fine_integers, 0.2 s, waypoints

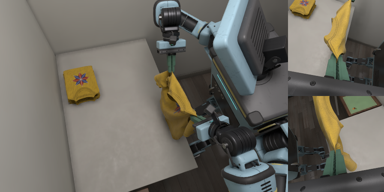R 339 -164 382, 7 65 -76, 99 -11 -1, 2. L 334 70 386, 7 -65 -76, -99 -11 -1, 3. Base. Camera 646 233 1053, -21 -40 -89, -95 30 8
33909,-16372,38179,-19231,-17102,-7071,242,33359,6981,38575,19165,-17284,7146,295,0,0,0

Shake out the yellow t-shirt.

36834,-16415,35699,-19576,-17149,-6988,0,36276,6985,36195,19513,-17287,6977,517,-15,2,1
